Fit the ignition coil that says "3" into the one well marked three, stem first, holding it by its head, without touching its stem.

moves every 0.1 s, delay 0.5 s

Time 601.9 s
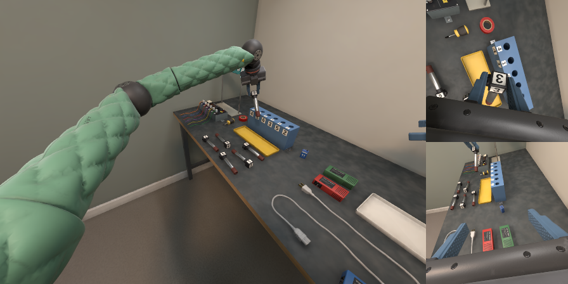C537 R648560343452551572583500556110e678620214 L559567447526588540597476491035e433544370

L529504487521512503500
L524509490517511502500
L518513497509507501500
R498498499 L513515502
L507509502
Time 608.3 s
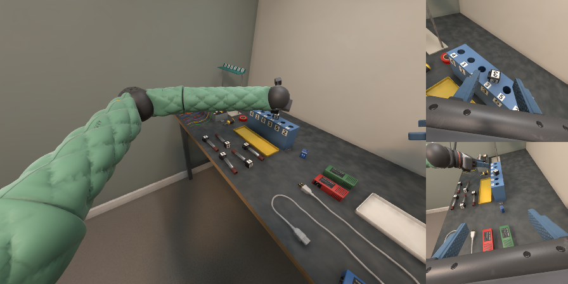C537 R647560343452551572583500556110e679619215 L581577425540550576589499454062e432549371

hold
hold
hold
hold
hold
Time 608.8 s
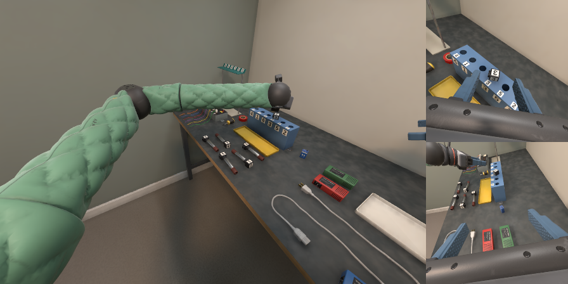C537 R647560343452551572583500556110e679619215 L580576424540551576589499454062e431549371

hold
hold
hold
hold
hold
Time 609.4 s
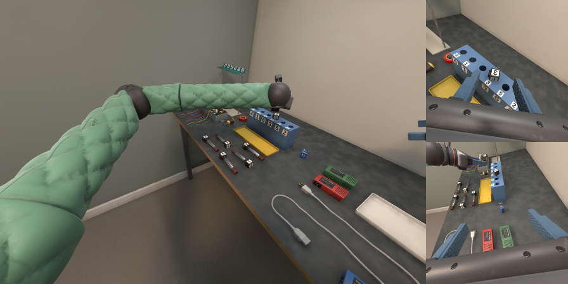C537 R647560343452551572583500556110e679619215 L580576424540550576589499454062e431549371

done
